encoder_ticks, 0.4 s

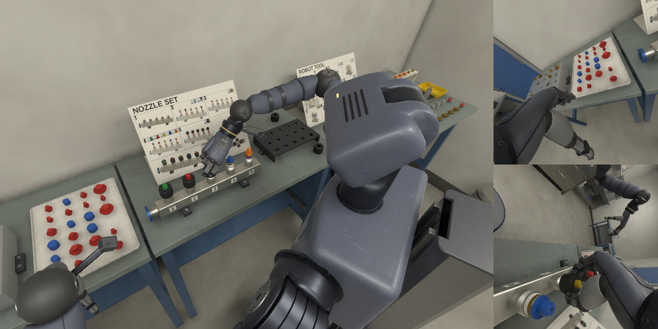R joints 101 51 -104 112 113 -40 -68, 505 -93 128, 45 15 -88, -31 95 0, 34, tips 14 21 124, 24 70 126, 6 70 125, -10 43 56, -22 42 51. L joints 22 64 5 121 63 -93 26, 470 389 168, 0 0 -100, -100 0 0, 96, tips 15 12 123, 21 -106 124, 4 -106 125, -13 -107 122, -28 -104 102. Torso joints 646. Base. Camera 56 359 761, 39 -60 -70, -83 -56 1
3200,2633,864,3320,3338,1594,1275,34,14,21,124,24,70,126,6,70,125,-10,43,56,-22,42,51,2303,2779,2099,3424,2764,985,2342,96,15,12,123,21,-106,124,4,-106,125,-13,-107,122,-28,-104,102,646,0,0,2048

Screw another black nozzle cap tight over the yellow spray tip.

3197,2613,872,3288,3372,1550,1264,42,14,17,124,24,75,126,6,75,125,-11,42,56,-21,42,51,2303,2779,2099,3423,2764,985,2341,96,15,12,123,21,-106,124,4,-106,125,-13,-107,122,-28,-104,102,646,0,0,2048
